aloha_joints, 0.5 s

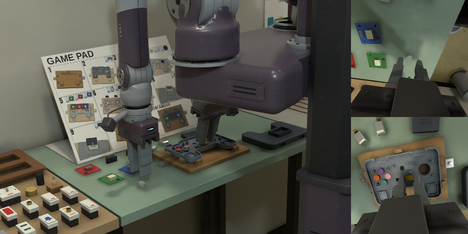R joints -31 40 53 111 18 -36 29, 272 -108 48, 25 -6 -97, -23 -97 0, 21. L joints -12 12 87 80 -9 1 -81, 280 142 50, 0 0 -100, -97 23 0, 28. Torso joints 804. Base. Camera -493 962 546, 60 -74 -32, -78 -62 -4
[-0.216, 0.203, 1.526, 1.391, -0.160, 0.021, -1.422, 0.30, -0.546, 0.696, 0.928, 1.933, 0.314, -0.629, 0.502, 0.22, 0.804, 0.000, 0.000, 0.000]

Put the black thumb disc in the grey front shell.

[-0.216, 0.205, 1.523, 1.394, -0.159, 0.020, -1.423, 0.30, -0.171, 0.622, 0.770, 1.968, 0.108, -0.286, 0.296, 0.45, 0.804, 0.000, 0.000, 0.000]
